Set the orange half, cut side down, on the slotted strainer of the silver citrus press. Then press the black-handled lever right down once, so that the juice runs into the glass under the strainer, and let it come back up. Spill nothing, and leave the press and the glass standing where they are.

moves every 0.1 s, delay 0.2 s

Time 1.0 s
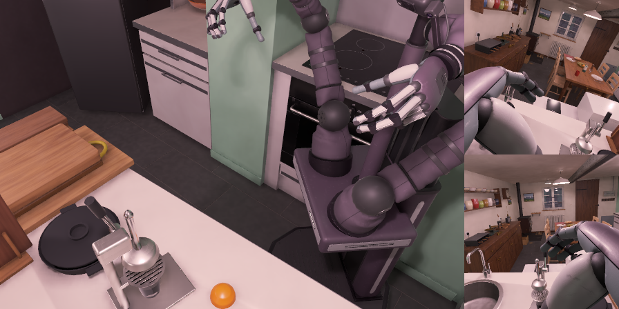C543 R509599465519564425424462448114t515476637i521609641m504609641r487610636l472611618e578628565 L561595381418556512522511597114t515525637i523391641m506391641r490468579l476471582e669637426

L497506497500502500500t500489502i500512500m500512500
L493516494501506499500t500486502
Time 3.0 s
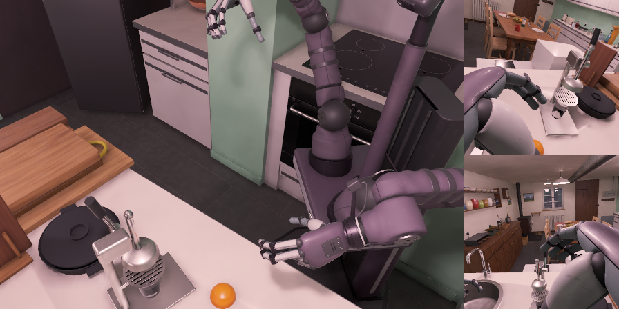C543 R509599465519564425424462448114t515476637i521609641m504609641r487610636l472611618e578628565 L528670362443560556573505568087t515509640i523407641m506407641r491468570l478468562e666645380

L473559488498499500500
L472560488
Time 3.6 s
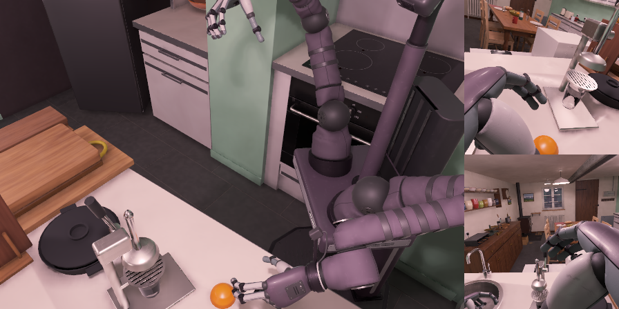C543 R509599465519564425424462448114t515476637i521609641m504609641r487610636l472611618e578628565 L514701356445561556574505567087t515509640i523407641m506407641r491468570l478468562e648640365

L483535493498496500500
L488524495498497500500
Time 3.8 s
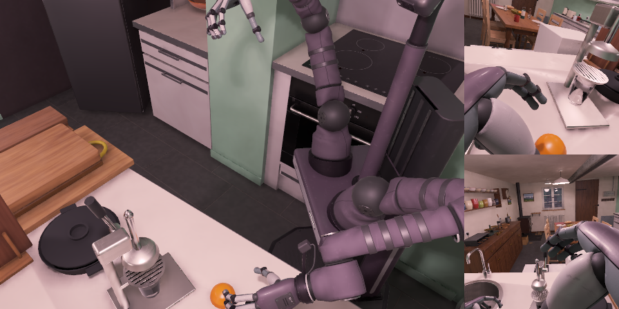C543 R509599465519564425423462448114t515476637i521609641m504609641r487610636l472611618e578628565 L509711354444561555573506568087t515509639i523407641m506407641r491468570l478468562e640638360

L493514497
L497507499e487493502
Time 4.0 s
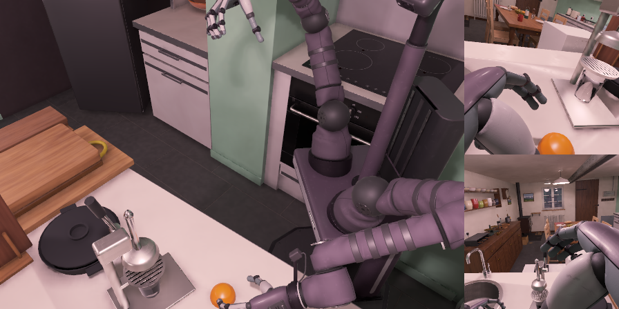C543 R509599465519564425423462448114t515476637i521609641m504609641r487610636l472611618e578628565 L506718353442562553571506570087t515509640i523407641m506407641r491468570l478468562e633638357

Le493494503
L501500501500499500500
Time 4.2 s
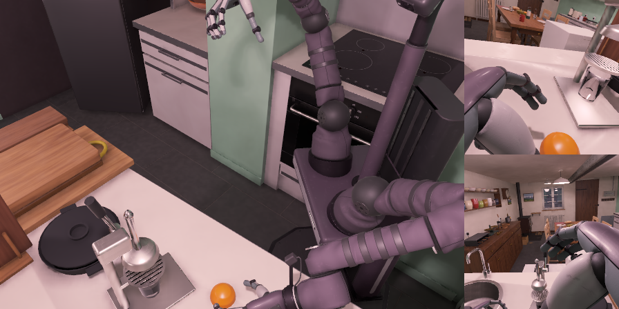C543 R509599465519564425424462448114t515476637i521609641m504609641r487610636l472611618e578628565 L504722352442562552570507571087t515509639i523407641m506407641r491468570l478468562e629638355

R501499501
hold
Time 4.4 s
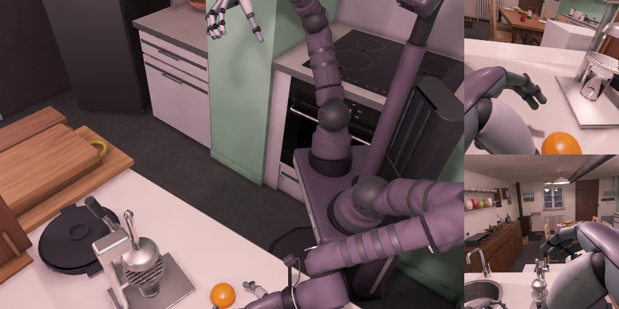C543 R509599465519564425424462448114t515476637i521609641m504609641r487610636l472611618e578628565 L504722352442563552570507571087t515509639i523407641m506407641r491468570l478468562e627637356

L500501502t500499500
L496509507t500495501i500502500m500502500r500500499l500500499
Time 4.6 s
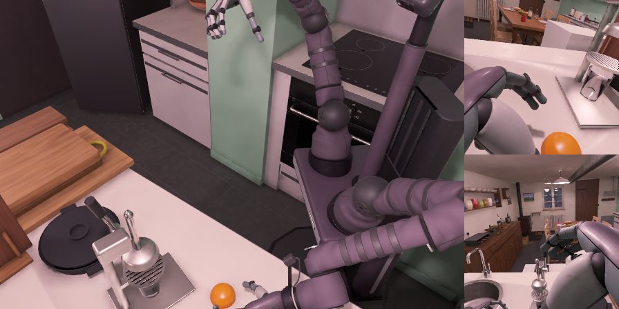C543 R509599465519564425424462448114t515476637i521609641m504609641r487610636l472611618e578628565 L504722352441563551570507571087t515509639i523407641m506407641r491468570l478468562e627636356

L492518512t500497500i500504500m500504500r501500500l500501500
L488525517t500495501i500502500m500503500r500500499l500500499
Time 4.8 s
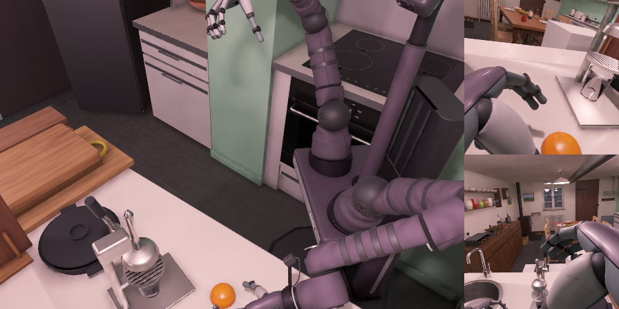C543 R509599465520564425424462448114t515476637i521609641m504609641r487610636l472611618e578628565 L504722352441563551569507572086t515509640i523407641m506407641r491468570l478468562e627636356

L487528518t500501500m500500499r500500501l500500501
L490523515t500496500i500503500m500503499r500500499l500499500
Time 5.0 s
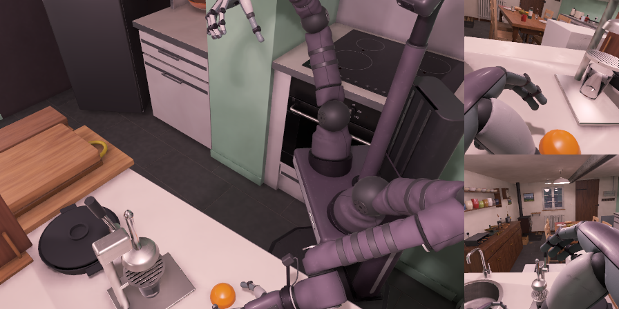C543 R509599465519564425424462448114t515476637i521609641m504609641r487610636l472611618e578628564 L502725353441562551570507572081t515505640i523409641m506409641r491468570l478468562e624636355

L493516511t500502500i500500499m500501500r500500501l500500501
Lt500496500i500503500m500503500r500500499l500500499
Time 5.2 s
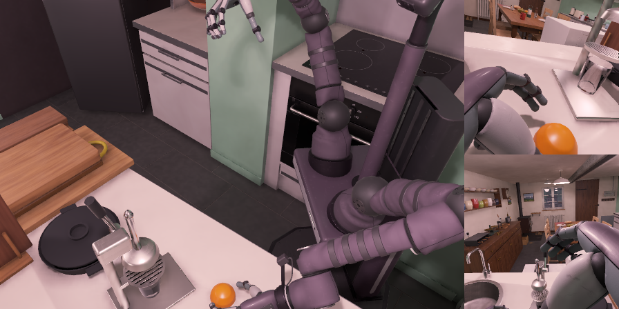C543 R509599465519564425424462448114t515476637i521609641m504609641r487610636l472611618e578628564 L500730356441562551570507572079t515504640i523410641m506410641r491468570l478468562e618636353

Lt500502499i500499500m500499500r500500501l500501500
L501500501
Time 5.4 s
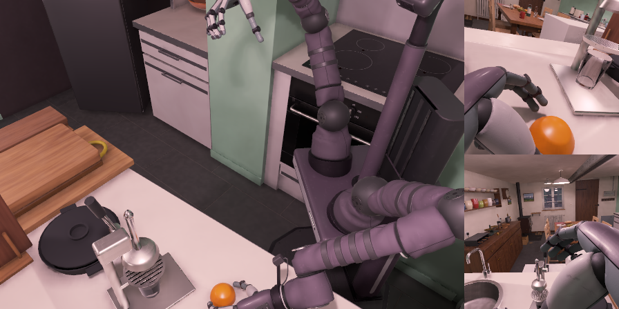C543 R509599465519564425424462448114t515476637i521609641m504609641r487610636l472611618e578628564 L498733358441562551570507572076t515503640i523412641m506412640r491468570l478468562e614637352

Lt500497500i500505500m500505500l500500501
Li500505500m500505500
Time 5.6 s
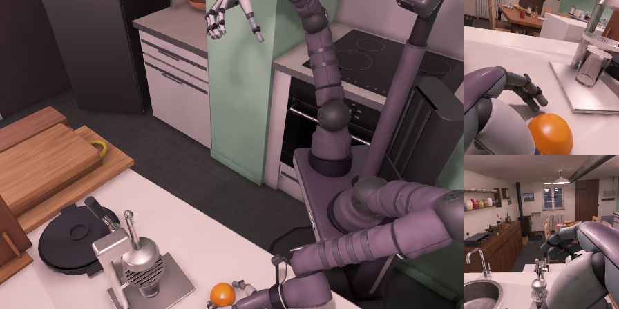C543 R509599465519564425424462448114t515476637i521609641m504609641r487610636l472611618e578628564 L498734359441562551569507572075t515502640i523412641m506412640r491468570l478468562e613637351

Li500505500m500505500
Lt499497500i500505500m501505500
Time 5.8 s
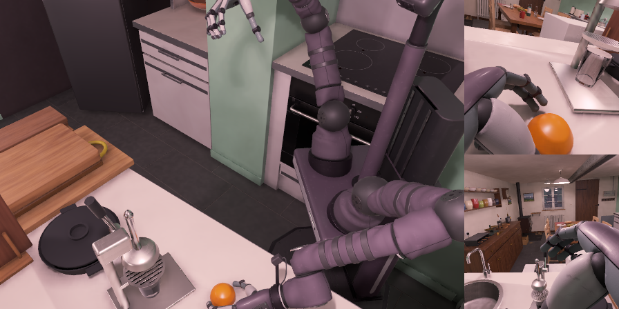C543 R509599465519564425424462448114t515476637i521609641m504609641r487610636l472611618e578628564 L498734359441562551569507572076t516504639i523412641m506412640r491468570l478469562e613637351

Lt499497500i500505500
Li500505500m500505500
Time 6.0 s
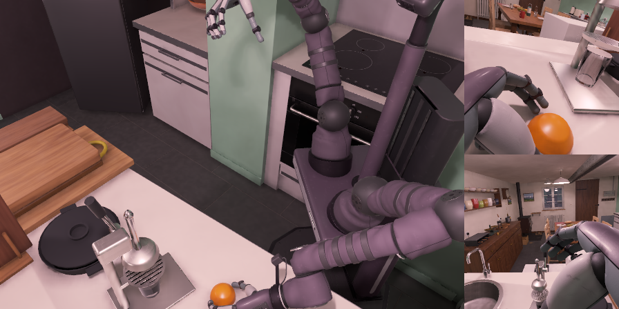C543 R509599465520564425424462448114t515476637i521609641m504609641r487610636l472611618e578628565 L498734359441563551569507572068t516500640i523416641m506416640r491468570l478469563e613637351

Lt500502500i500505500m500505500
Li500505500m499500500
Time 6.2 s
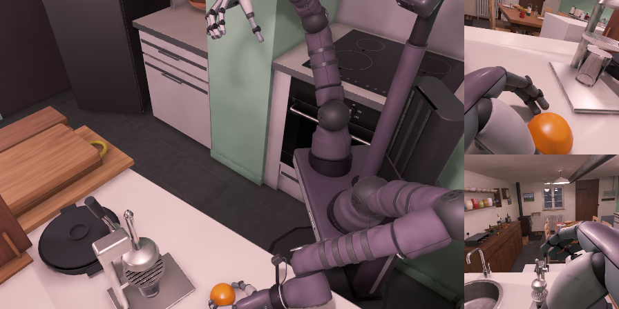C543 R509599465520564425424462448114t515476637i521609641m504609641r487610636l472611618e578628565 L498734359441563551569507572063t515498640i523420641m507420640r491468570l478469563e613637351

Li500505500m500499500
Li500505500
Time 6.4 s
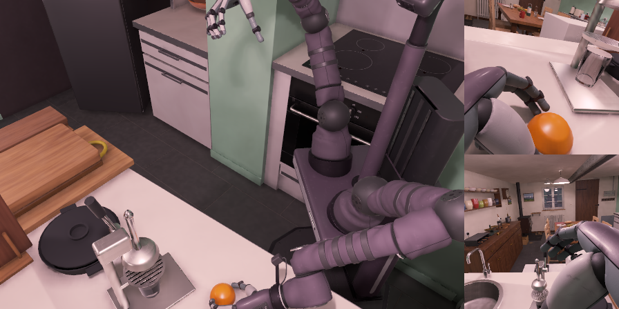C543 R509599465520564425424462448114t515476637i521609641m504609641r487610636l472611618e578628565 L498734359441563551569507572062t515499640i523423641m506421641r491468570l478469563e613637351

Li500505500
Lt500495500i500501500m500502500r500500499l500500499
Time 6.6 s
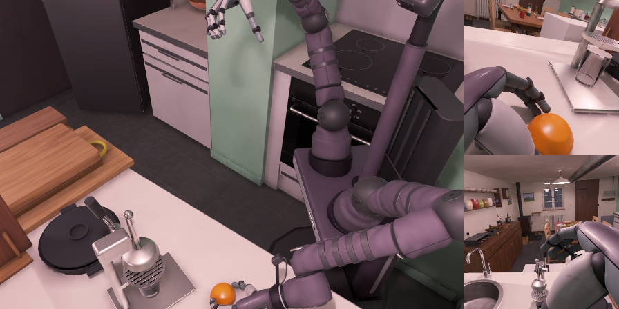C543 R509599465520564425424462448114t515476637i521609641m504609641r487610636l472611618e578628565 L498734359441563551569507572062t515500640i523426641m506421641r491468570l478469563e613637351

Lt500489500i500502499m500504499r500500497l500499497
Lt500484499i499505498m500507498r500500496
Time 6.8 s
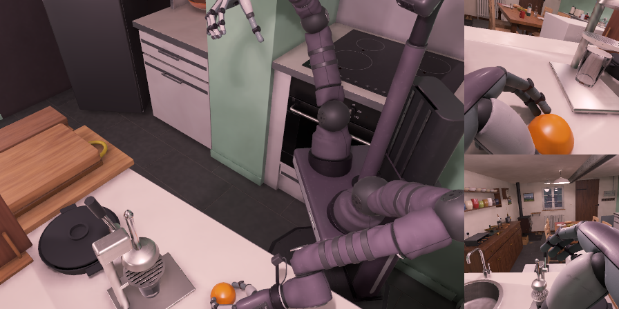C543 R509599465520564425424462448114t515476637i521609641m504609641r487610636l472611618e578628565 L498734359441563551569507572061t515501640i524428641m506420641r491468570l478469563e613637351

Li499508498r500500496l500499497
Lt500486499i499510498m500508498r500500496l500499497
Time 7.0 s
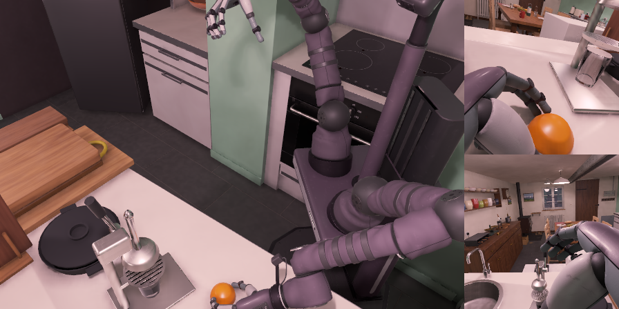C543 R509599465520564425424462448114t515476637i521609641m504609641r487610636l472611618e578628565 L498734359441563551569507572059t515498640i524427641m506422640r491468569l478468562e613637351

Lr500499496l500499497
Lr500499497l500499497
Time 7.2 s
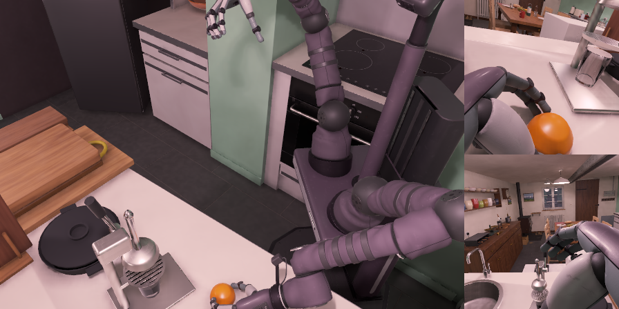C543 R509599465520564425424462448114t515476637i521609641m504609641r487610636l472611618e578628565 L498734359441563551569507572056t515496640i524427640m506422640r491468566l478467560e613637351

Lr500499497l500499497
Lt501488499r500499497l500499497
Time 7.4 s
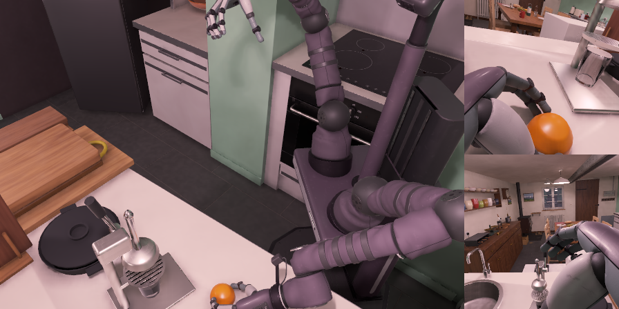C543 R509599465520564425424462448114t515476637i521609641m504609641r487610636l472611618e578628565 L498734359441563551569507572055t515495640i524428640m506423640r491467564l478467558e613637351

hold
Lr500499497l500499497
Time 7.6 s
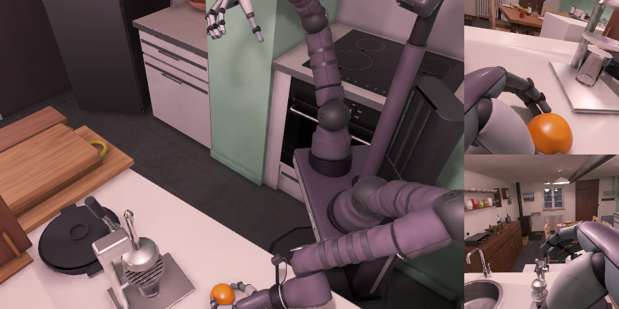C543 R509599465520564425424462448114t515476637i521609641m504609641r487610636l472611618e578628565 L498734359441563551569507572054t515495640i524428640m506423640r491466561l478466555e613637351

hold
L501498501r499498498l499499499
hold
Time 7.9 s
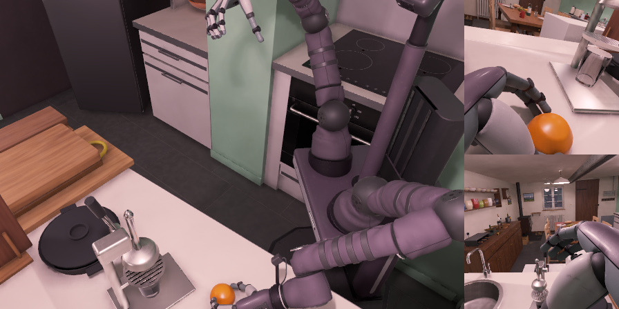C543 R509599465520564425424462448114t515476637i521609641m504609641r487610636l472611618e578628565 L498734359441563551569507572054t515495640i524428640m507423640r491466559l478465553e613637351

hold
hold
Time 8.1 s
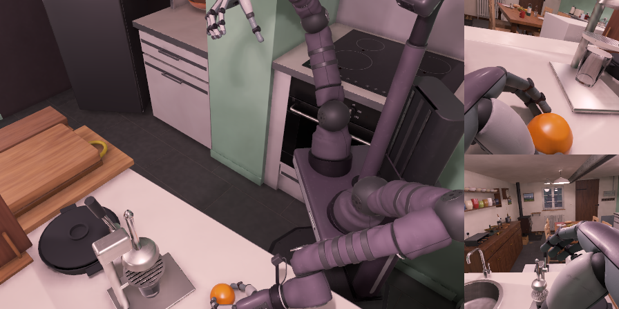C543 R509599465520564425424462448114t515476637i521609641m504609641r487610636l472611618e578628565 L498734359441563551569507572054t515495640i524428640m507423640r491465558l477465552e613637351

L501487501
L500474500500499500500
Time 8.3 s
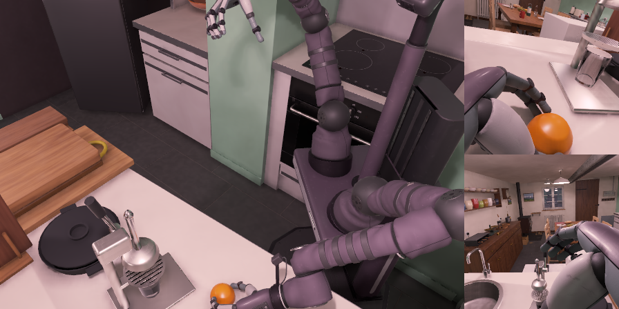C543 R509599465520564425424462448114t515476637i521609641m504609641r487610636l472611618e578628564 L498734359441563551569507572054t515495640i524428640m507423640r490464557l477464552e613637352

L495458500499497500500
L489449499499493500500
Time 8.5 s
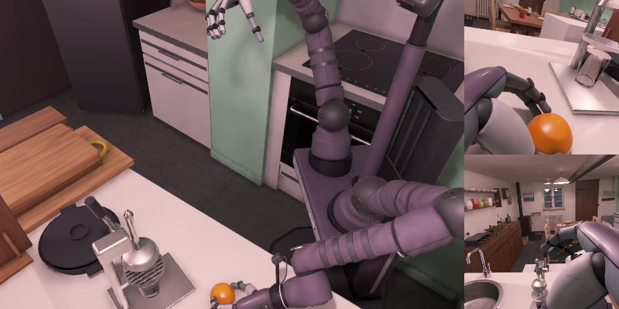C543 R509599465520564425424462448114t515476637i521609641m504609641r487610636l472611618e578628564 L498732359441562551569507572054t515495640i524428640m506423640r490464557l477464552e613637352

L480449499500487500500
L474456499500483500500
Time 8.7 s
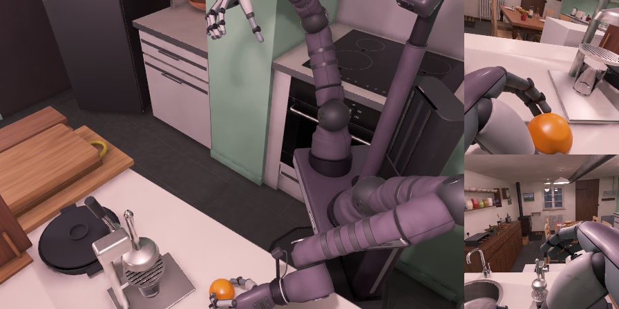C543 R509599465520564425424462448114t515476637i521609641m504609641r487610636l472611618e578628564 L497725359440563549568507573054t515495640i524428640m507423640r490464557l477464552e615632357

L470465500500481500500
L470472500500482500500
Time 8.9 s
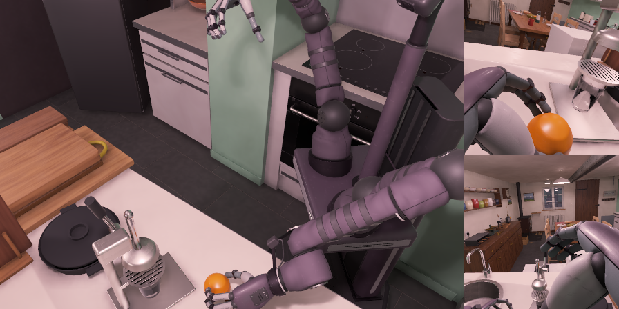C543 R509599465520564425424462448114t515476637i521609641m504609641r487610636l472611618e578628564 L494716358436563544562507578054t515495640i524428640m507423640r490464557l477464552e612624366

L471475501500483500500
L472476501501483500500
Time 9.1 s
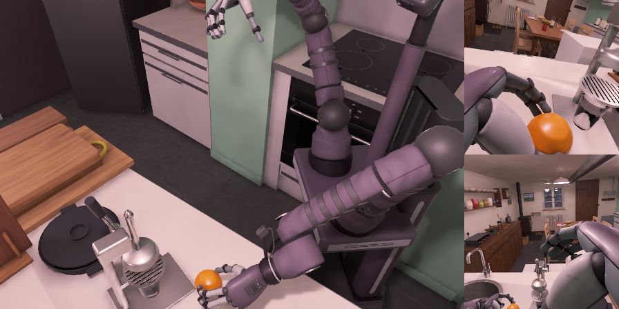C543 R509599465520564425424462448114t515476637i521609641m504609641r487610636l472611618e578628564 L488710357432563536552508585054t515495640i524428640m507423640r490464557l477464552e606618376

L473476501501484500500
L477479501501486500500
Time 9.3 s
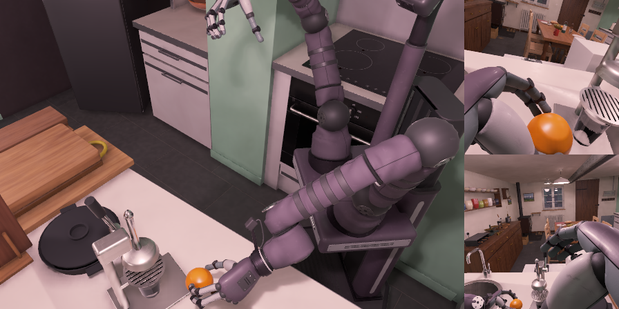C543 R509599465520564425424462448114t515476637i521609641m504609641r487610636l472611618e578628564 L483707356428563529543508590054t515495640i524428640m507423640r490464557l477464552e602616381

L482483501500489500500
hold
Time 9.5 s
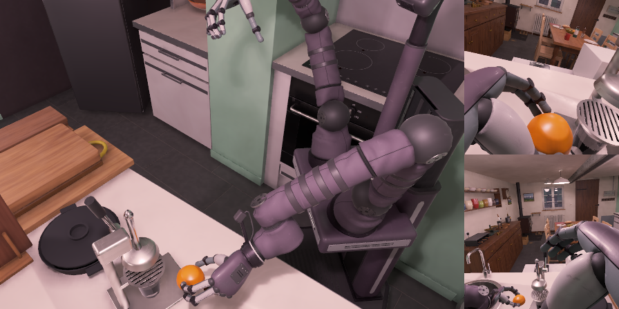C543 R509599465520564425424462448114t515476637i521609641m504609641r487610636l472611618e578628564 L478703356426563522534507594054t515495640i524428640m507423640r490464557l477464552e599616383

hold
L500498500
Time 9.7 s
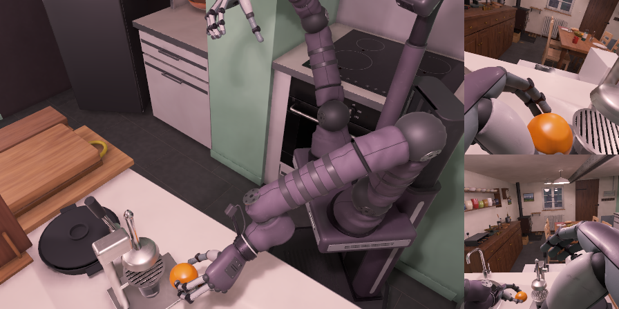C543 R509599465520564425423462448114t515476637i521609641m504609641r487610636l472611618e578628564 L475700356425563518529507596054t515495640i524428640m507423640r490464557l477464552e597615384

hold
hold
